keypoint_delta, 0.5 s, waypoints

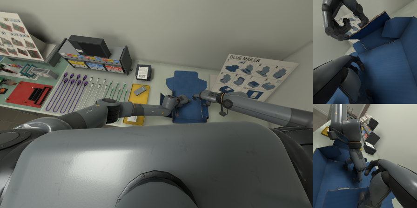R 292 652 273, -9 99 5, -77 -10 64, 29, tips 17 15 108, 27 77 109, 6 44 75, -13 40 67. L 203 760 295, 13 99 7, -86 15 -49, 32, tips 17 -12 108, 27 -77 109, 6 -44 75, -13 -40 66. Base. Head -3 69. Camera 1568, 0 93 37, 100 0 0

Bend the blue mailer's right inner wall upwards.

R515460500504501498497500504t500499500i500500499m500500500r500500500 L496513499501501501509496507t504507499i501500500m500500500r500500500 B500500500
